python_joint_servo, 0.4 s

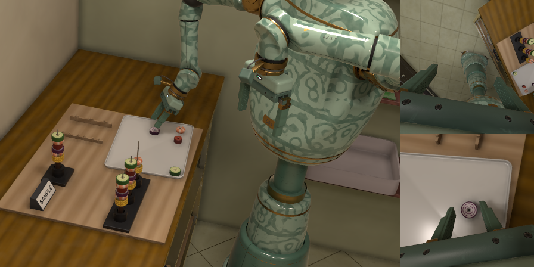R joints 21 78 -106 95 -29 -42 -18, 168 -524 68, 47 -18 -87, -36 -93 -1, 48. L joints 128 43 -112 104 151 -107 90, 409 210 560, 0 0 -100, 0 -100 0, 110. Torso joints 601. Base. Camera 1271 1033 1254, -54 -64 -54, -80 58 12
right.servo_j([0.370, 1.357, -1.850, 1.652, -0.512, -0.724, -0.318])
right.gripper.move(0.048)
left.servo_j([2.226, 0.750, -1.951, 1.822, 2.634, -1.874, 1.573])
left.gripper.move(0.110)
torso.move(0.601)
base.move(0.000, 0.000, 0.000)

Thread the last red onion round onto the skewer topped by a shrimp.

right.servo_j([0.396, 1.263, -1.916, 1.531, -0.552, -0.727, -0.225])
left.servo_j([2.228, 0.750, -1.951, 1.822, 2.636, -1.875, 1.573])
